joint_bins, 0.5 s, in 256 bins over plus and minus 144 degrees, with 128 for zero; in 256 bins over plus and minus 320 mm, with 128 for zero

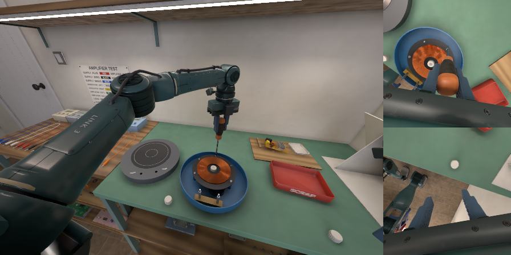R joints 102 73 -89 121 -81 99 10, 367 -310 175, 0 -1 -100, 64 -77 0, 56. L joints 107 10 -102 53 108 -94 82, 583 82 211, 0 1 -100, 65 -76 -1, 29. Torso joints 335. Base. Camera 113 32 486, 80 30 -51, 35 -94 0

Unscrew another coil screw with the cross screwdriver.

128 128 128 128 128 128 128 130 129 127 126 127 131 129 171 0 128 128 128 128
